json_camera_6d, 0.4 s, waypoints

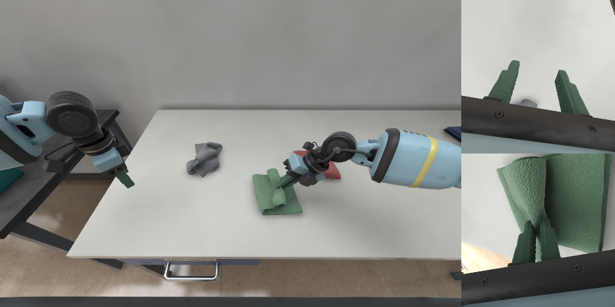R 168 107 528, -51 60 61, 86 36 37, 8. L -303 67 457, 1 69 72, -64 -55 54, 50. Base. Head 0 46. Camera 1318, 0 -70 -72
{"right": {"position": [0.168, 0.107, 0.528], "rotation": [-0.004, -0.714, 0.701, 0.858, 0.357, 0.368], "gripper": 0.008}, "left": {"position": [-0.303, 0.067, 0.457], "rotation": [-0.767, 0.468, -0.439, -0.641, -0.550, 0.535], "gripper": 0.050}, "base": [0.000, 0.000, 0.000], "head": [0.001, 0.798]}

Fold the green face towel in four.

{"right": {"position": [0.184, 0.120, 0.541], "rotation": [-0.003, -0.714, 0.701, 0.824, 0.395, 0.406], "gripper": 0.005}, "left": {"position": [-0.303, 0.068, 0.456], "rotation": [-0.770, 0.462, -0.440, -0.638, -0.549, 0.540], "gripper": 0.050}, "base": [0.000, 0.000, 0.000], "head": [0.001, 0.799]}
